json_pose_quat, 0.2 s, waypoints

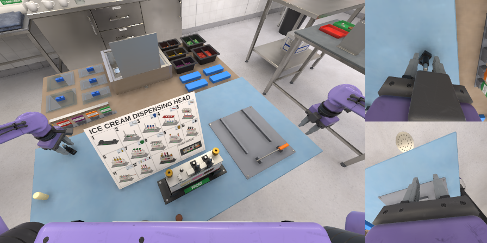R 508 -576 91, 0 0 -100, -96 -30 0, 36. L 437 550 26, 0 0 -100, 100 -7 0, 38. Base. Head 0 55. Camera 122 0 693, 58 0 -82, 0 -100 0
{"right": {"position": [0.508, -0.576, 0.091], "rotation": [0.001, 0.805, -0.594, -0.001], "gripper": 0.036}, "left": {"position": [0.437, 0.550, 0.026], "rotation": [0.000, -0.731, -0.682, 0.001], "gripper": 0.038}, "base": [0.000, 0.000, 0.000], "head": [0.001, 0.958]}

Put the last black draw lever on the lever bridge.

{"right": {"position": [0.508, -0.577, 0.091]}, "left": {"position": [0.437, 0.550, 0.027], "gripper": 0.000}, "head": [0.001, 0.955]}
